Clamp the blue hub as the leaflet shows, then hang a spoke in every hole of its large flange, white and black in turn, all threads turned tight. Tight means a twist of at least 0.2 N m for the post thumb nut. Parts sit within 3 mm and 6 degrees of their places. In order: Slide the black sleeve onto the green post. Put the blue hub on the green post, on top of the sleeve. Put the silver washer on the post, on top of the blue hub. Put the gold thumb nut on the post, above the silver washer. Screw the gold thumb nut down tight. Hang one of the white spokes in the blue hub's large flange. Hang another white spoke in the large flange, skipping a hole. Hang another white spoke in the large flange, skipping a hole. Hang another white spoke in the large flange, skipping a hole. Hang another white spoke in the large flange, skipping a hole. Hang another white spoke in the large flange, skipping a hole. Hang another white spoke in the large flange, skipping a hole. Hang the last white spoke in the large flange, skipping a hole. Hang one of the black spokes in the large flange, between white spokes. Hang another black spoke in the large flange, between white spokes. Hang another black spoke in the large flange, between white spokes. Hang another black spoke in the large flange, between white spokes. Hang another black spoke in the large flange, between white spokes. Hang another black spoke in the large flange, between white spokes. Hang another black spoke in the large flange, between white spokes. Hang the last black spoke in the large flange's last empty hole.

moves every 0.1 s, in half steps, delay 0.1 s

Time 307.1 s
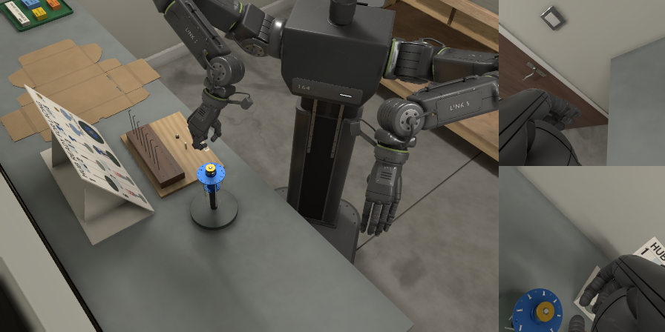C549 R471721456509599509428513432005t515527590i515552592m505536562r492534555l482533550e441648527 L558703392500600500529500596080t513510603i518411604m503410605r489410602l476412586e636657443

R502476492492454508500
R504478494492452506500
R504478494490452506500
R502478494490454504500
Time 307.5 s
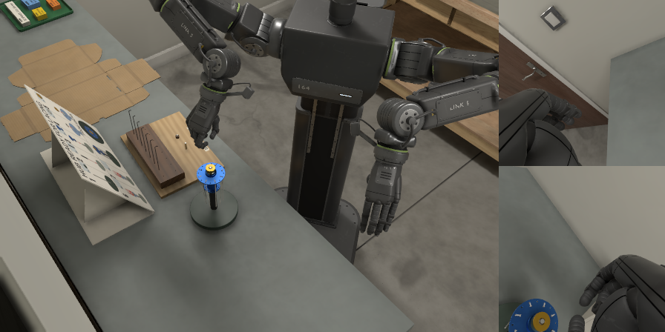C549 R471718454503600506449507414005t515527590i515552592m505536562r492534555l482533550e438653533 L558703392500600500529500596080t513510603i518411604m503410605r489410602l476412586e636657443

R502478494490456504500
R502480494492458504500
R502484496494470502500
hold
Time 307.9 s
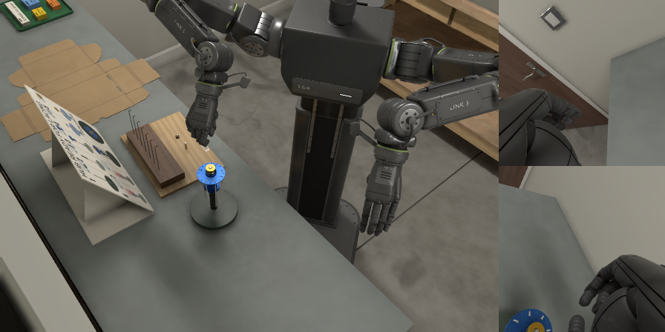C549 R472714453500600501473501404005t515527590i515552592m505536562r492534555l482533550e435658538 L558702393500600500529500596080t513510603i518411604m503410605r489410602l476412586e636657443

hold
hold
hold
hold
R498498502
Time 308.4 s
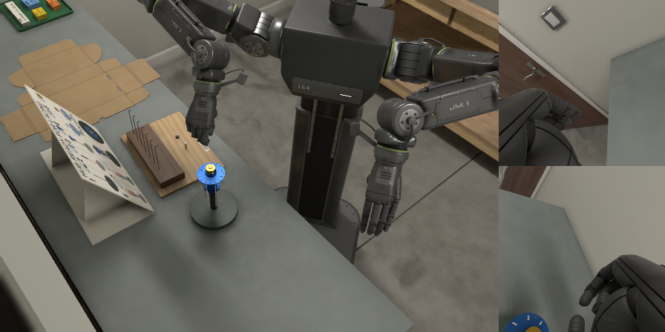C549 R472714453500600500477500403005t515527590i515552592m505536562r492534555l482533550e435659538 L558703392500600500529500596080t513510603i518411604m503410605r489410602l476412586e636657443

R490496504
R476494507500502502500e495510516
R460490511500504502500e495514528
R443488514500506502500e495520538
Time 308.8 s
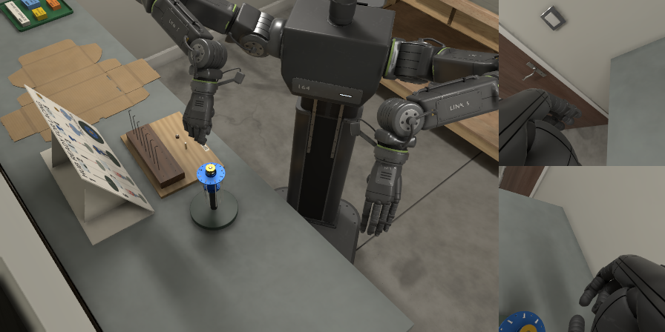C549 R469713453499600500476500403005t515527590i515552592m505536562r492534555l482533550e434660539 L558703392500600500529500596080t513510603i518411604m503410605r489410602l476412586e636657443

R433486520500504500500e494530546
R425488523502502498500e492540550
R425494525502498496500e490552550
R429500524502494494500e491558542
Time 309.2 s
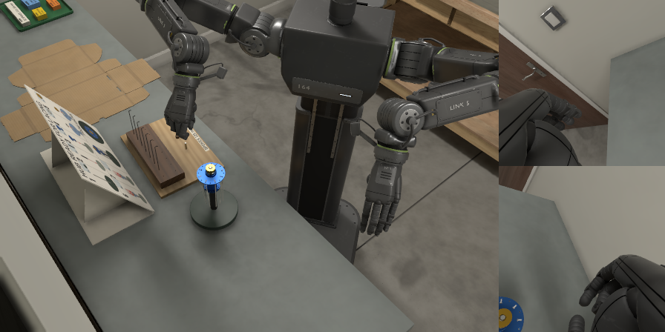C549 R456711456501600501475501403005t515527590i515552592m505536562r492534555l482533550e433668549 L558702393500600500529500596080t513510603i518411604m503410605r489410602l476412586e636657443

R437506522502488490500
R449514516502480488500e487574520
R464518507502470488500e484580503
R480522495500462490500e482580485
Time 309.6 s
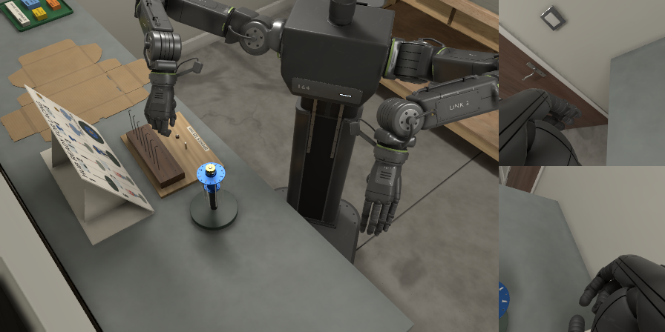C549 R446713459508600502485503401005t515527590i515552592m505536562r492534555l482533550e431680554 L558702393500600500529500596080t513510603i518411604m503410605r489410602l476412586e636657443

R497522484498454492500e481576467
R513520472496448494500e484570451
R523514463496444498500e484558439 Le498498500
R531508459494442500500e486544433
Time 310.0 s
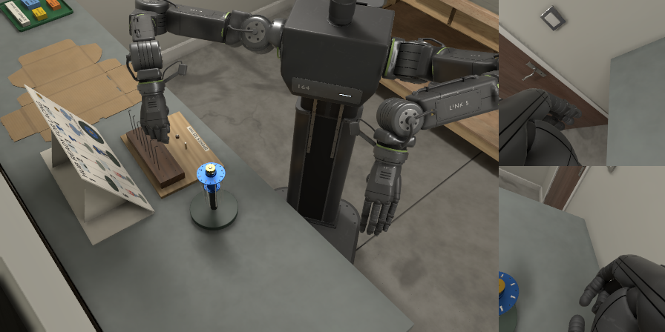C549 R447717455512599503514502401005t515527590i515552592m505536562r492534555l482533550e428692548 L558702393500600500529500596080t513510603i518411604m503410605r489410602l476412586e636657443

R536500455492442506500e490524428 Le496498500
R537494457492444508500e492510428
R535490461494450510500e496498434 Le498500500
R531486467494456510500e498492440
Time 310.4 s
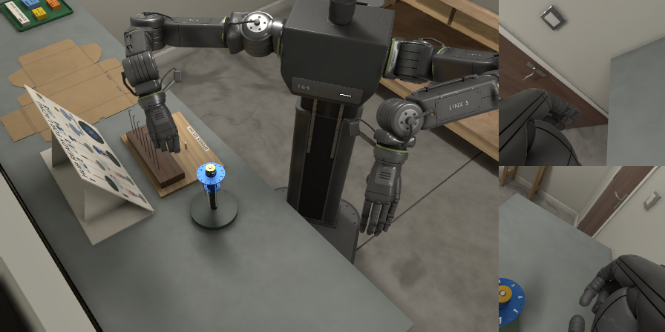C549 R452717448508600503542499409005t515527590i515552592m505536562r492534555l482533550e427695539 L558703392500600500529500596080t513510603i518411604m503410605r489410602l476412586e636656443

R527486473494464512500e500486452 Le498498500
R521486479496470510500e501484462 Le498504498
R514490486496478508500e501488472
R510492492e501494482
